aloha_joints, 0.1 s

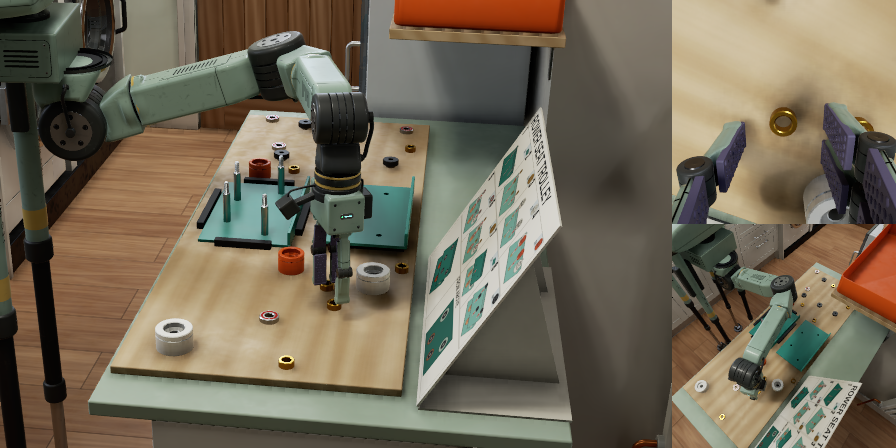R joints -2 107 88 82 73 94 81, 656 -374 55, 0 0 -100, -30 95 0, 51. Torso joints 618. Base. Camera 617 -1783 796, 2 91 -42, 100 -2 2
[-0.029, 1.872, 1.537, 1.439, 1.277, 1.647, 1.413, 0.43, 0.618, 0.000, 0.000, 0.000]

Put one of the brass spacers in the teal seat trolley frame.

[-0.030, 1.872, 1.536, 1.439, 1.277, 1.647, 1.415, 0.31, 0.618, 0.000, 0.000, 0.000]
